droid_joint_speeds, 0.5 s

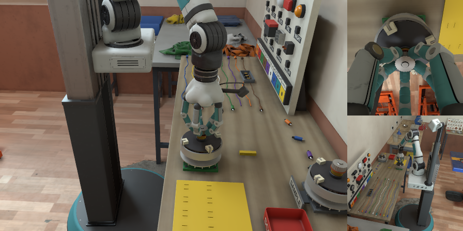R joints 57 25 114 -1 41 96, 320 -401 118, -1 0 -100, -89 -46 1, 26, tips 0 -21 147, 20 -6 146, 12 17 146, -13 17 147, -20 -7 146. Torso joints 729. Base. Camera 235 -1089 565, 1 86 -51, 100 -1 0

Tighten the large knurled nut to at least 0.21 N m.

[0.00, 0.00, 0.00, 0.00, 0.00, 2.00, 0.93, 0.000, -0.021, 0.010, 0.025, -0.010, 0.016, 0.017, 0.021, 0.016, -0.017, 0.024, 0.019, -0.025, -0.008, 0.017, 0.000, 0.000, 0.000, 0.000]
